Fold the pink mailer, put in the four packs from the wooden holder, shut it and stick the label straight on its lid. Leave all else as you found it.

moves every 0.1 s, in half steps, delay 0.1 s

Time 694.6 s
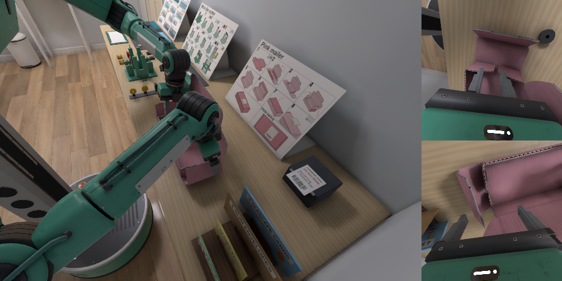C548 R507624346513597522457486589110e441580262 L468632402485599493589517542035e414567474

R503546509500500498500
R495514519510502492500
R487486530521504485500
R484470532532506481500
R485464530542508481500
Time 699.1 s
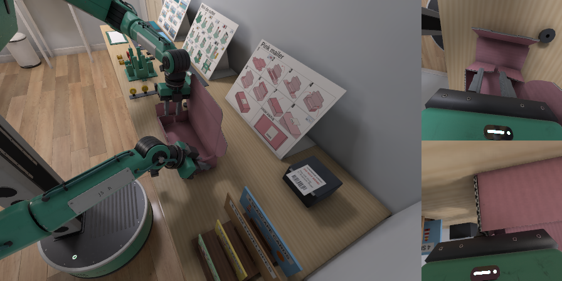C548 R508637348568566532457500590009e401599269 L468632402485599493589517542034e414567473

R500540502500500500511
R500542502
hold
R502538500
hold
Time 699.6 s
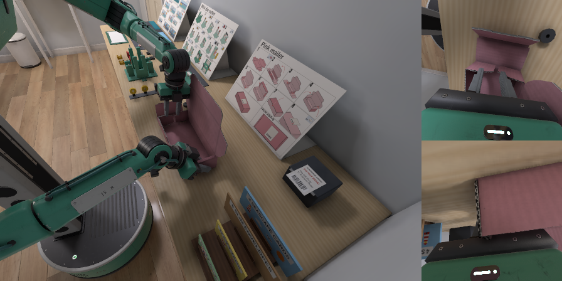C548 R507639348565569532456500590020e402598269 L468632402485599492589517542035e414567473

hold
R504534503
R504526503
R504518503504502490480
R504514503
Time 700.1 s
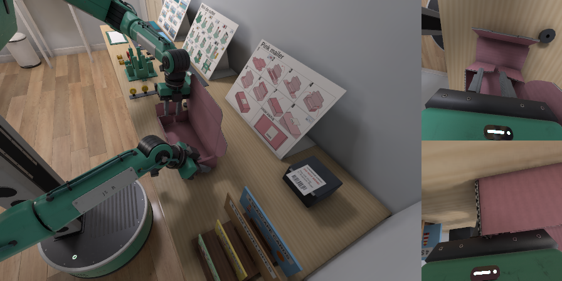C548 R507639348564570531456500590019e403598269 L468632402485599492589517542035e414567473

R504512503
hold
hold
L495508503500488500500
L493492503502474500540
L493480505502448498540
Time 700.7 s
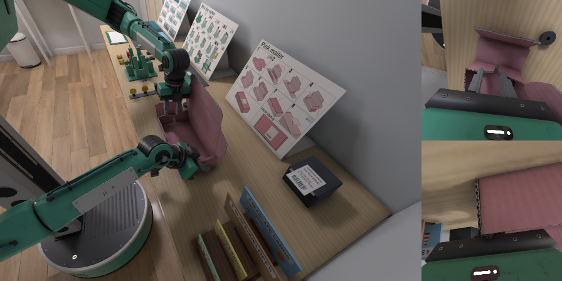C548 R507639348564570531456500590009e403598269 L468632402485599492587517547036e413567474

L493468507503424494540
L491468515503412494540
L488474522503410494532
L487480526503410494500
L491486529503410494500
